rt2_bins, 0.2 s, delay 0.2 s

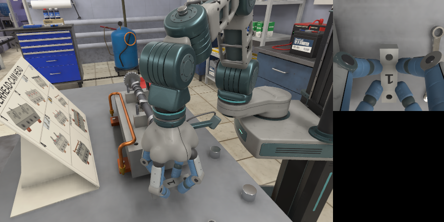R 410 410 62, 0 -1 -100, 39 92 0, 31, tips 0 -24 156, 26 0 156, 0 26 156, -24 0 157. Base. Camera 386 738 413, 8 -88 -47, -100 -8 -3

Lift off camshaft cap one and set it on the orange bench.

0 128 128 124 128 128 128 229 128 128 128 128 128 128 128 128 128 128 128 128 128 128 128
